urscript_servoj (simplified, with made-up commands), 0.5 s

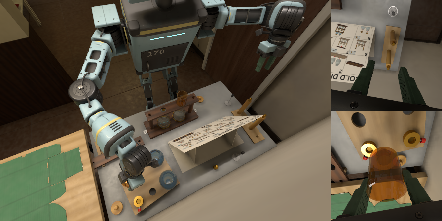R joints 106 29 -92 59 -113 89 -73, 654 -340 912, 9 -36 -93, 97 25 0, 55. L joints 108 77 -60 121 96 -105 44, 404 384 1103, 17 0 -98, 0 100 0, 42. Torso joints 443. Base. Camera 774 -214 1604, -49 16 -86, 31 95 0
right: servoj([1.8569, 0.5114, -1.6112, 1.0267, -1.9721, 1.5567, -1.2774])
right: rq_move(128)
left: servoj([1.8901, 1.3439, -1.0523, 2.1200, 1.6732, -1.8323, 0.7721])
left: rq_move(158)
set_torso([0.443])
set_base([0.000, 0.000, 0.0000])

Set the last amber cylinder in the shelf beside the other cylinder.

right: servoj([1.8553, 0.5062, -1.6107, 1.0140, -1.9710, 1.5530, -1.2847])
right: rq_move(151)
left: servoj([1.8905, 1.3375, -1.0537, 2.1173, 1.6704, -1.8342, 0.7752])
set_base([-0.028, 0.036, -0.2051])
